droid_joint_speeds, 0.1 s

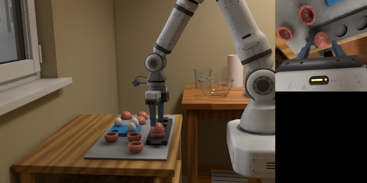R joints 8 17 133 0 30 7, 429 -55 96, 1 0 -100, -25 -97 0, 68. Torso joints 556. Base. Camera 267 1190 440, 18 -97 -18, -98 -18 -4

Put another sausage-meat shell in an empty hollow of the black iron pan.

[-0.45, -0.02, -0.21, -0.06, 0.20, 0.18, 0.38, -0.001, 0.000, 0.000, 0.00]
